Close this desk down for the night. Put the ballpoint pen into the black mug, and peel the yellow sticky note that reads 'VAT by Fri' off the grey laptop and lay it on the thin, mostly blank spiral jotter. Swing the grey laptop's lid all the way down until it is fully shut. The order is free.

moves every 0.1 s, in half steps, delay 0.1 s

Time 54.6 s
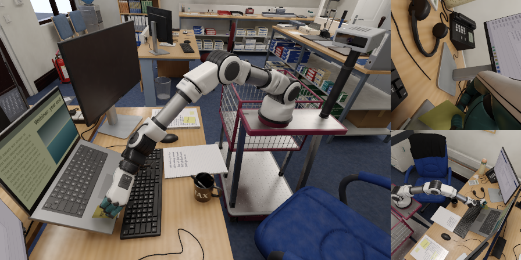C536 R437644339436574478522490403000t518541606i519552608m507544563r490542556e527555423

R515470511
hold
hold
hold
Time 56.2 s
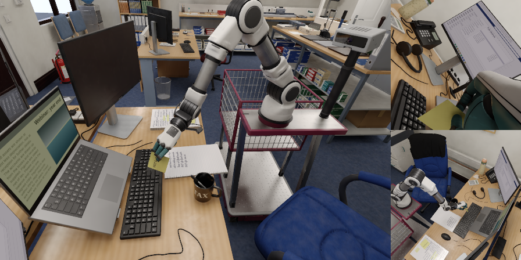C536 R471635386449582474481460410000t518541606i519552608m507544563r490542556e543521447

R556524580487516487500
R551530574489514488500
R547536568489512490500
R544544565490510492500
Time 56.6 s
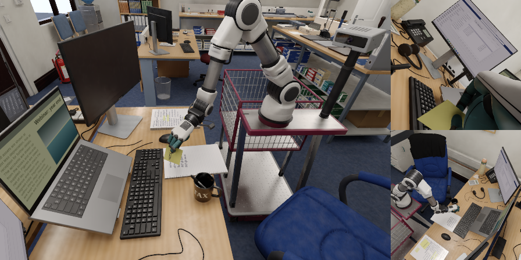C536 R483641403453584472467454418000t518541606i519552608m507544563r490542556e542519453

R542550563492510493500
R542554558492510493500
R539556553492508493500
R535556552494508492500t501507496i502490493m500501500r500501500
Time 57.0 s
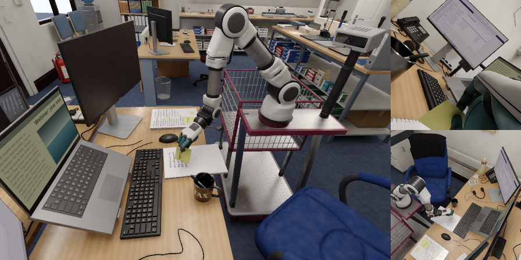C536 R493654417456584470457450424000t518541606i519552608m507544563r490542556e531529458

R521546532498506493500
R509534511506502494500
R504524506518500489500
R507516511527500484500
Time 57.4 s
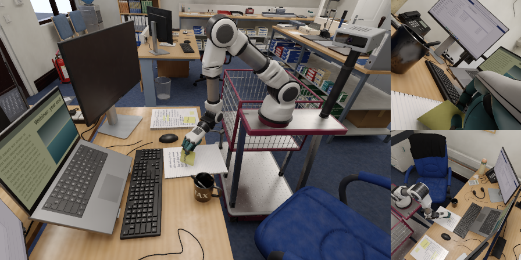C536 R496664421461589475452457423000t518540606i520552608m507545563r490543556e527534457

R508516513532500481500e532466481
R508518513534500480500
R508520509534500480500
R504520506532500479500
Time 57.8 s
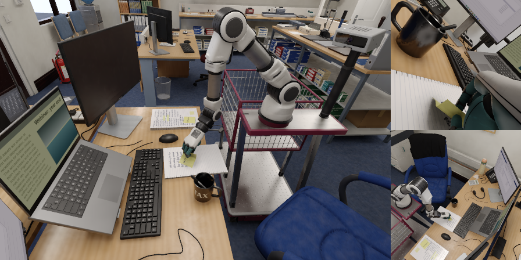C536 R498669425474597498448484416000t518540606i520551608m507545563r490543556e533528452

R501518503532500479500
R500514500532500481500
R501512498534500482500
R501506498532500481500
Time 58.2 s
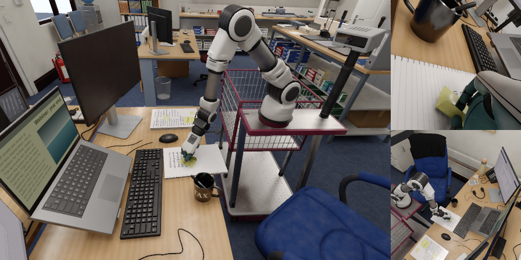C536 R498673426488597519448510415000t518540606i520551608m507545563r490543556e537526446

R499502497532500481500
R499500497529500482500
R500500500518500489500
hold
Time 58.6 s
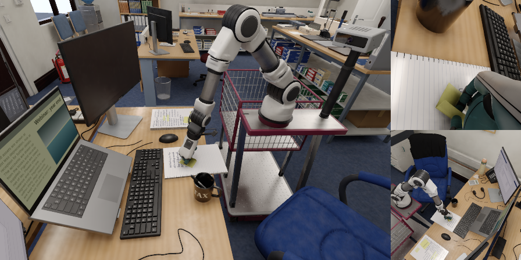C536 R498673425500592540451535420000t518539606i520550608m507545563r490543556e540526441

hold
R503502503t499493504i500501500
Rt500498505i500501500
Rt497497505
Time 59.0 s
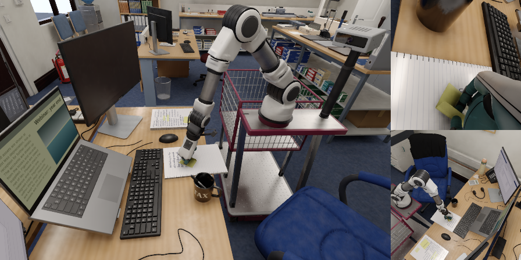C536 R498673425501591540451536420000t518537608i520550607m507545563r490543556e540526440

Rt496499505i500501501
Rt496497505
Rt496495505
Rt495492505
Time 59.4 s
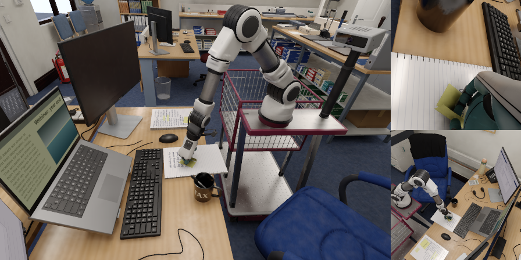C536 R498673425501591541451536420000t516537612i520551607m507545563r490543556e540526440

Rt495488505
hold
Rt492493503
Rt492494503
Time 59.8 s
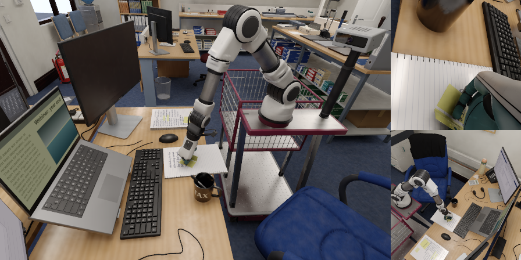C536 R498673425501591541451536421005t514527617i520550607m507545563r490543556e540526440

Rt492494503
Rt492493502
Rt492491502
Rt491489501
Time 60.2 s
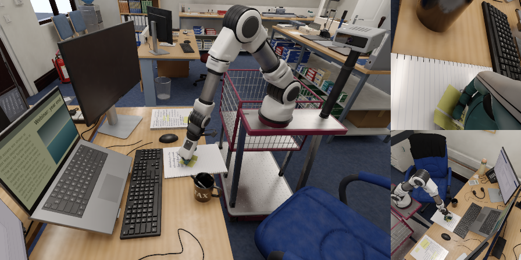C536 R498673425501591541451536421012t510520622i520549606m507545563r490543556e540526440

Rt492486500
Rt496490500
Rt500493501
Rt501495501
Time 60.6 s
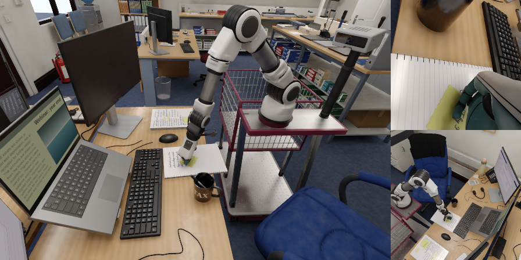C536 R498673425501591541451536420025t502506622i520549606m507545563r490543556e540526440

hold
hold
Rt500501500
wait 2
R501468503t499497500
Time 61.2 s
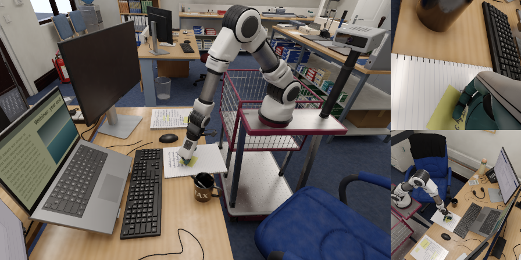C536 R498673425501591541451536420028t503504623i520549606m507545563r490543556e540526440

R497432503
R483414501497502503500t497493500
R467412497494506506500t496492499
R453408497491508508500t496491498
